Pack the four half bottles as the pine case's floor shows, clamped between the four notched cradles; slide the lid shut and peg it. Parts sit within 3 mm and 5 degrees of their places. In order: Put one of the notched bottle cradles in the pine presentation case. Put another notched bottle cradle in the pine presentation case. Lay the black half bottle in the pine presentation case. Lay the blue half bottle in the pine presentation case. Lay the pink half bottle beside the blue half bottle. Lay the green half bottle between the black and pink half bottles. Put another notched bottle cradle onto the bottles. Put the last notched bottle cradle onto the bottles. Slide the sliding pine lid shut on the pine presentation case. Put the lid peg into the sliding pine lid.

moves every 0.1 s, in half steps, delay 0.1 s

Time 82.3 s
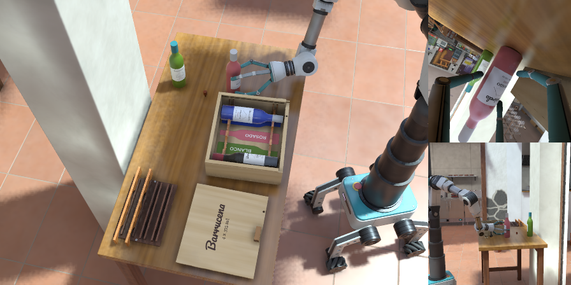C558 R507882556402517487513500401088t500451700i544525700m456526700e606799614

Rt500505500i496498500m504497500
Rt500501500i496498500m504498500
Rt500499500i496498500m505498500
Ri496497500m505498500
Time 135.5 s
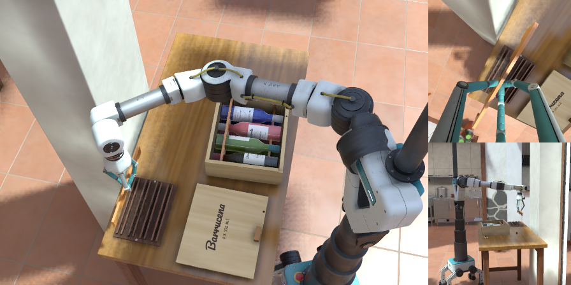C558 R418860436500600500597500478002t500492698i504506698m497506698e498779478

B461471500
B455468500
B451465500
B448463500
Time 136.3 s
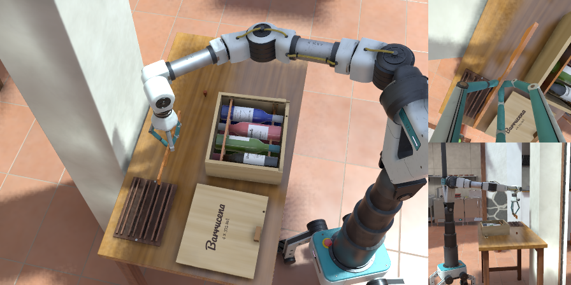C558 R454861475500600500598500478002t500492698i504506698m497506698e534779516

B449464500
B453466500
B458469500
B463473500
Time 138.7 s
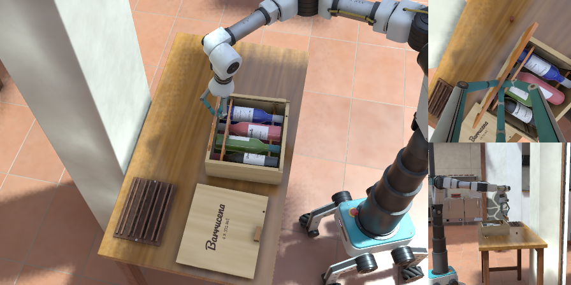C558 R493857500483598501597517486002t500492698i504506698m497506698e569777561

R610474469495492529500
R622486473493494517500
R629500477492496503500
R632516478497496484500
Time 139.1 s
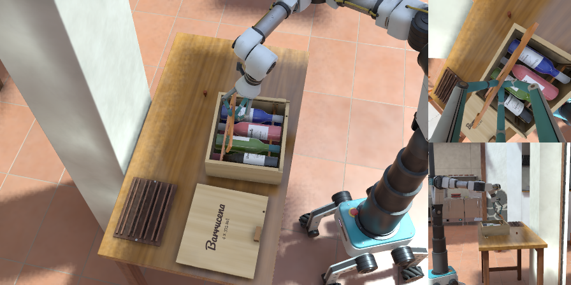C558 R510854496470595498595529489002t500492698i504506698m497506698e578776572

R630532479500494468500
R621542477505492458500e496512495
R609544478506490456500
R588538480507490459500
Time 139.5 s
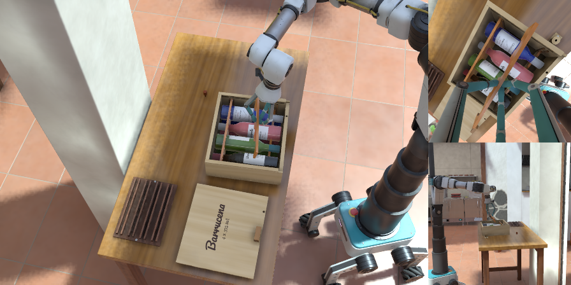C558 R531861492489599498599511493002t500492698i504506698m497506698e579778572

R567528485506492468500
R543518490504494480500
hold
hold
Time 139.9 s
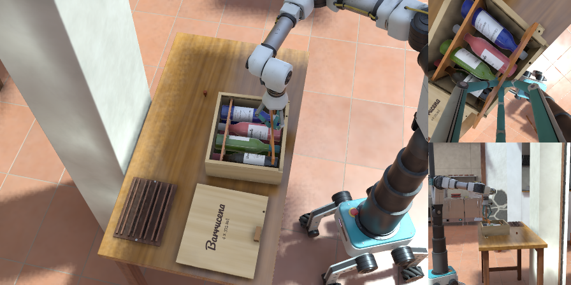C558 R540865491503600500600497497002t500492698i504506698m497506698e577780570

hold
R503498497502500499500
hold
hold
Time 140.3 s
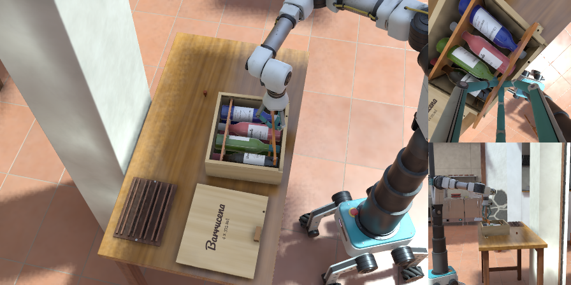C558 R541865491504600501600496497002t500492698i504506698m497506698e576780569

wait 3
R502498499
hold
hold
R502504499
R502510499
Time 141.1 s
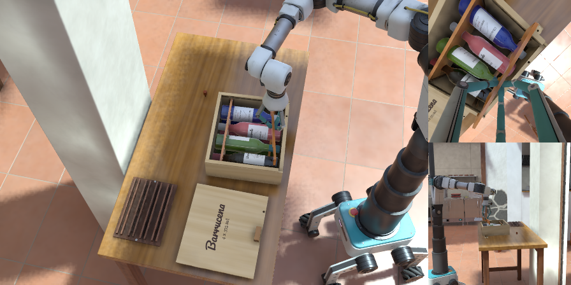C558 R541865491504600501600496497002t500492698i504506698m497506698e576780569

R502516499501502502500
R501518497501506502500
R501516497500512500500
R501514497500516500500
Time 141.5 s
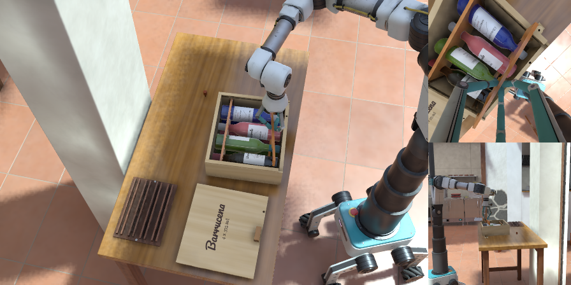C558 R540868491503600501600497495002t500492698i504506698m497506698e576781569

R502510499500518500500
R502508499500518500500
R502508499500514500500
R502512499
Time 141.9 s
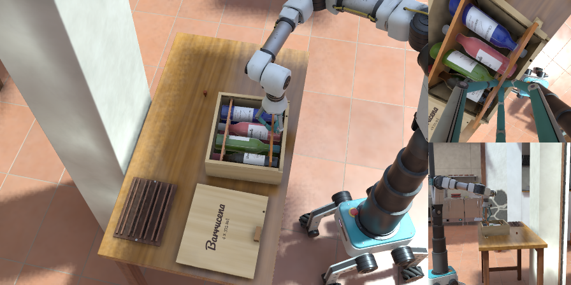C558 R540870491504600501599496485002t500492698i504506698m497506698e576782569

R503516497
R504518499
R504516499
R504514499
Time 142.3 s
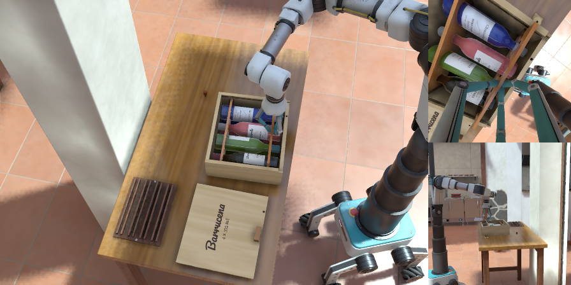C558 R540873491504600501598496483002t500492698i504506698m497506698e577784568

hold
hold
R502500499
hold
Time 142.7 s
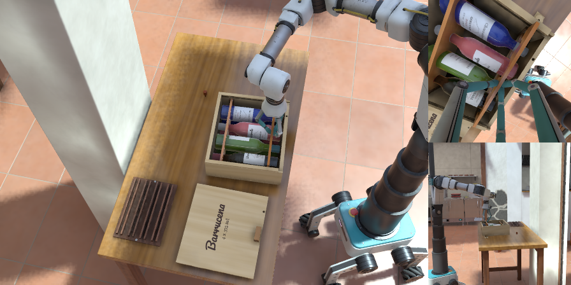C558 R540875491504600501598496483002t500492698i504506698m497506698e577784568

hold
R502504499498500501500
R502510499496502501500
R502520499
R504526501496500501500
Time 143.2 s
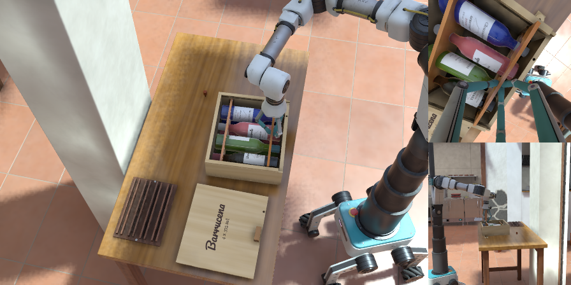C558 R540876491503600499598496483002t500492698i504506698m497506698e577785569

R504530501
R502526499
R501520497
R501514497
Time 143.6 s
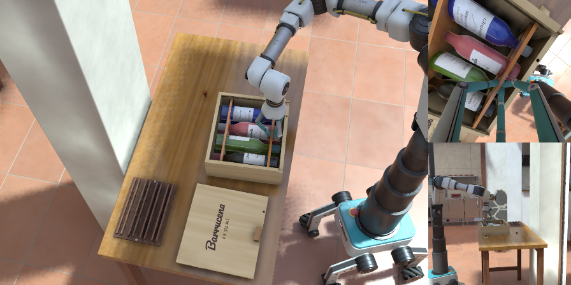C558 R540880491503600498598496483002t500492698i504506698m497506698e578787569

hold
hold
hold
Rt500521491i476484487m524483486
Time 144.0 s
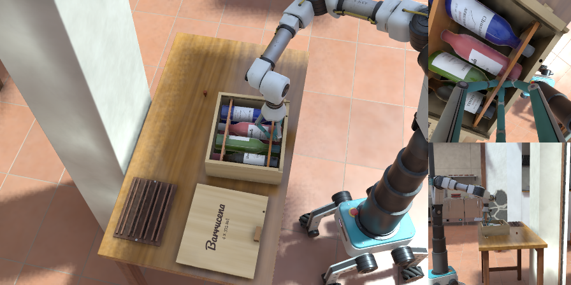C558 R540882491503600498598497483004t500491698i504507698m497507698e578787569

Rt500499500i500500501m500500501
Ri501500500m499500500
Rt500499500i501500500m499500500
Rt500499500i501500499m499500499
Rt500498499i501500499m499500499
Rt500497499i503501499m498501499
Rt500498500m497501500
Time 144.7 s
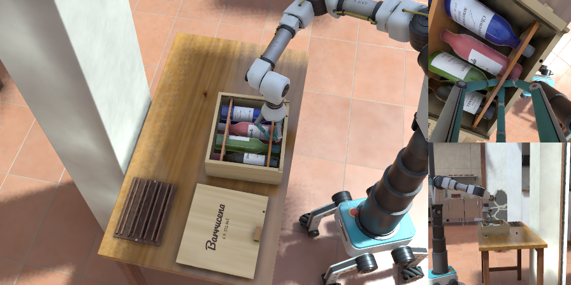C558 R540882491503600498598497483009t500488698i507508698m494509698e578787569

Rt500500501
Rm499500500
R503488497t500499501i503500501m496500501
R503470497t500498501i504499502m495499501
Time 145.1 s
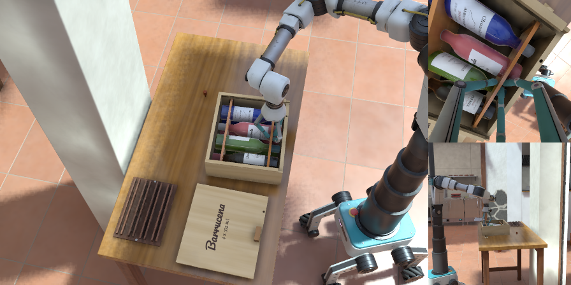C558 R540882491503600498598497483013t500487698i509509698m491509698e578787569

R504452494501496502500t500497501
R507436489500488506500i502499501
R511432477502474512500t500493500i506502500m494502500e495466504
R517438463502458518500t500488500i510505500m489505500
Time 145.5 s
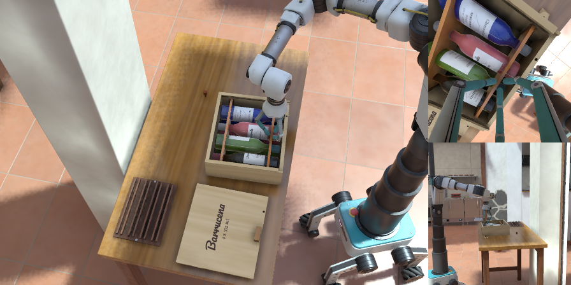C558 R541873490500600498599500489021t500483699i514508699m486509699e578784570

R522448446504442524500t500488500i511506500m489506500
R523458437503432527500
R521466432503428528500
R518472428503426528500
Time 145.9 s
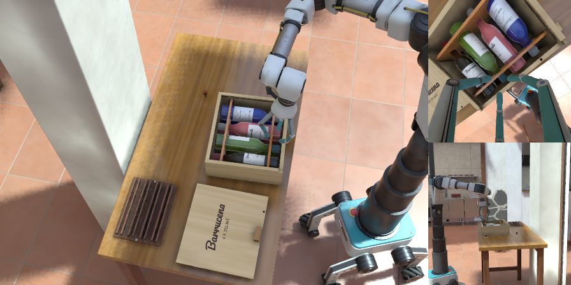C558 R543866481487599498596513523045t500471699i525514699m475514699e575780567

R516476425503424528500
R511482422505424526500
R508486419504424524500
R503492416506424523500e474494460
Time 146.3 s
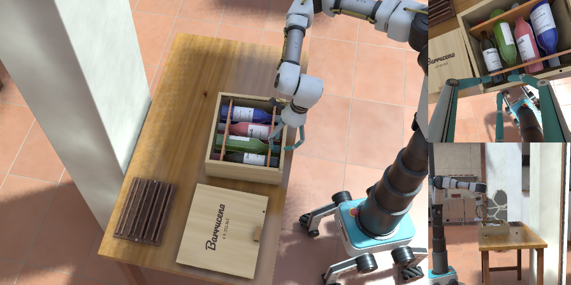C558 R544863468474596491575525561045t500471699i525514699m475515699e570780561

R500496413507422521500e472492455
R495502411509422520500e470494449
R490508408510422518500e469494445
R485512408514422516500
